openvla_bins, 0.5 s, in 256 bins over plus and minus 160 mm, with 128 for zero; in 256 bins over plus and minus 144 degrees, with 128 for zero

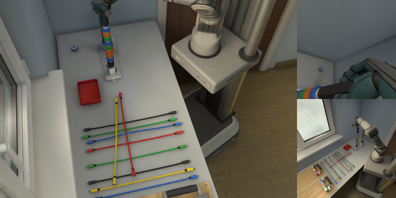R -189 -356 1398, 10 41 91, -87 -40 28, 21, tips 12 21 104, 20 54 105, 5 55 106. Base. Camera 1344, 0 -57 -82

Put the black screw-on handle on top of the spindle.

125 125 131 128 156 169 20 129 131 127 127 127 127 128 127 126 128 128 128
